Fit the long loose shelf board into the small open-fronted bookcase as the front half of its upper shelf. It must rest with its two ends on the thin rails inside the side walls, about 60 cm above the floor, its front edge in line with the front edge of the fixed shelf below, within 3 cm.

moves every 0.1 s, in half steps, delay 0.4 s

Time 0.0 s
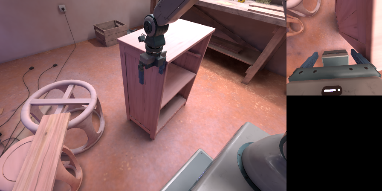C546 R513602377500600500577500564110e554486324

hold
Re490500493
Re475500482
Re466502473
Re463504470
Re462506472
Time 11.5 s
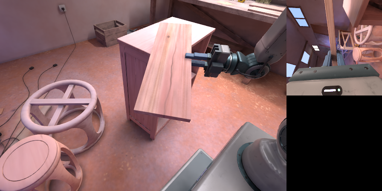C546 R546568364403502526506599512016e600481328

R604534541505524503500
R598542545505522503500
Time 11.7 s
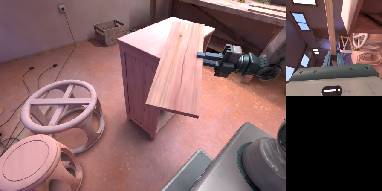C546 R558569368406503533507599512016e606483328

R592548549505522503500
R584556556504520502500
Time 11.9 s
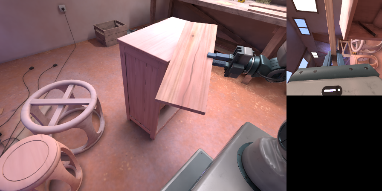C546 R569572371409502541509599514016e611486331

R574562560504518502500
R562566566505514504500
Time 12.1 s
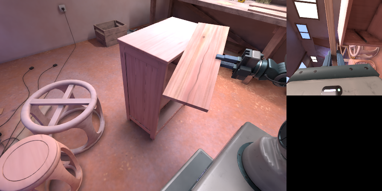C546 R580576376413502549510598514016e617490335

R551568572505512504500
R540570576504510502500
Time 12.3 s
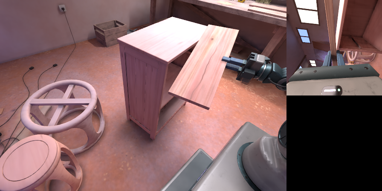C546 R590582381417502556512598515016e623496339

R532570574504506502500
R525562566503504503500
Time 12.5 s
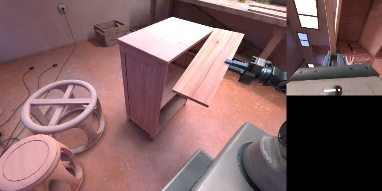C546 R598589388421502561513598515016e627504344

R517552559503504503500
R511536543
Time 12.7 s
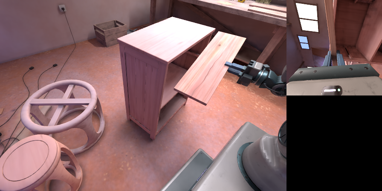C546 R603597396423501564514598515016e630513349

R507522528
R504510515
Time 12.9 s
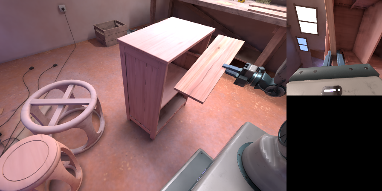C546 R607604404424501565514598515016e632521353

hold
hold
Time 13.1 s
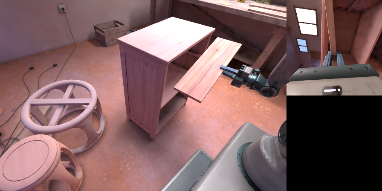C546 R608610409425501566514598515016e633526355

R498494499504500502500
R500496500505500503500
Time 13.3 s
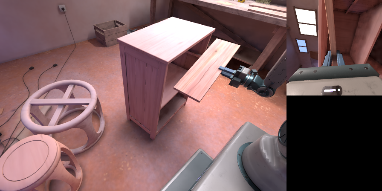C546 R609612412425501566514598515016e633528356

R500496500
hold
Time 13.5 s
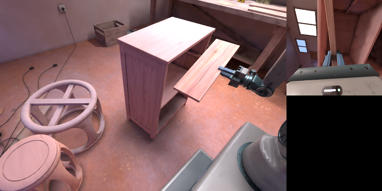C546 R609613412425501566514598515016e633528356

hold
hold
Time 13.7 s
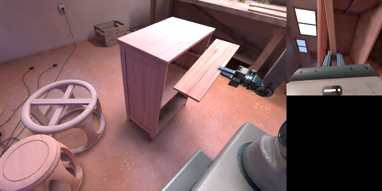C546 R609612412425501566515598516016e633528356

R498494499
hold
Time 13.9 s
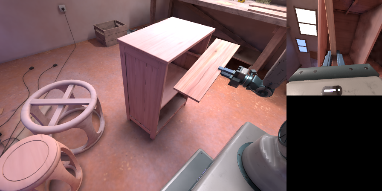C546 R609613412425500566515598516016e633528356

hold
hold
R493494506
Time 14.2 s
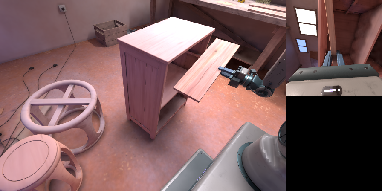C546 R609612412425500566515598516016e633528356

R483496512
R471496520
R466498526504500502500
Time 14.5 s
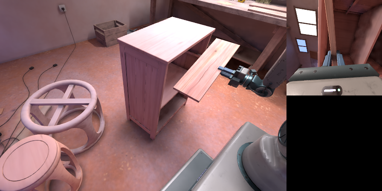C546 R609612412425500566515598516016e633528356

R465496528
R465496528
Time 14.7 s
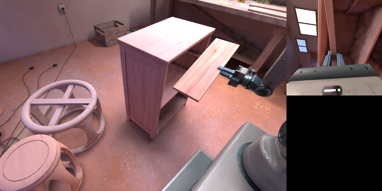C546 R607612414425500566515598516016e632528356

R459494532
R454494538
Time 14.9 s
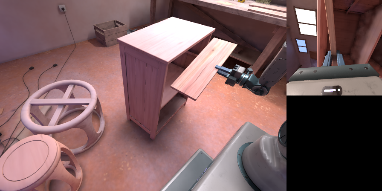C546 R604612416425500566515597516016e630528357

R447496544
R442496550
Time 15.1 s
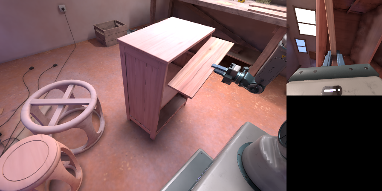C546 R600613420425500567515597517016e628528358

R438494553
R438494553
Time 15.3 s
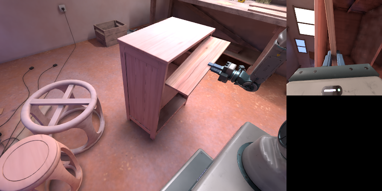C546 R595612424425501567515597517016e625529360

R439498551502500505500
R442506550501500507500
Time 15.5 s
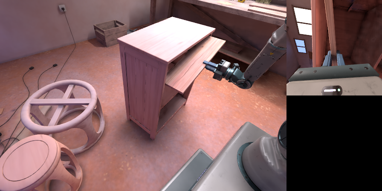C546 R589613429425501567515597516016e622530362

R452526542496500509500
R463542532490500513500
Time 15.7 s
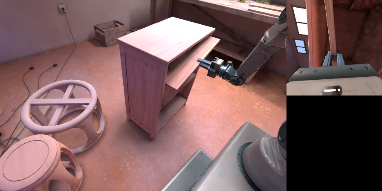C546 R582613435425501567515597516016e618531363

R481554518488500516500
R495554506488500516500
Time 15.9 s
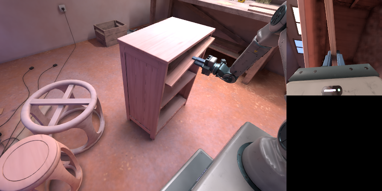C546 R576614441425500567514598516016e615534365

R503548499489500515500
R503536499492500512500
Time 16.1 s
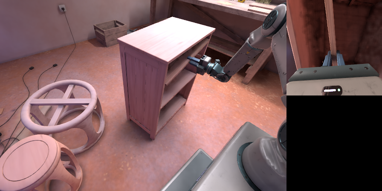C546 R572619445425501567510599511016e613539367

R501526498498500508500
R501518498500500504500
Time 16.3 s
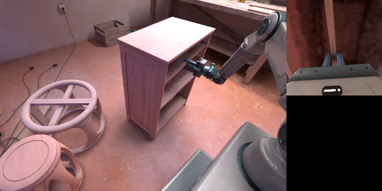C546 R571625446425500566505600505016e613545369

R500508500
R500506500503500503500
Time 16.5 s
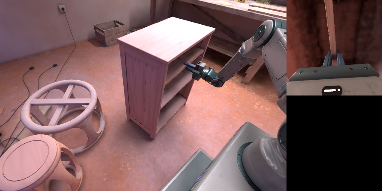C546 R571630446425500566501600501016e614550369

hold
hold
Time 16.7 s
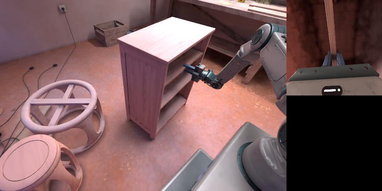C546 R571632446425500566500600500016e614552369

R500498500503500503500
hold
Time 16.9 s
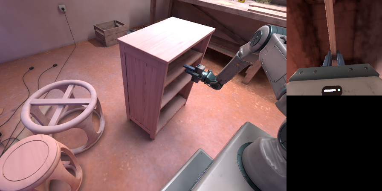C546 R571633446425500566500600500016e614553370

hold
hold
R500500500500500500540
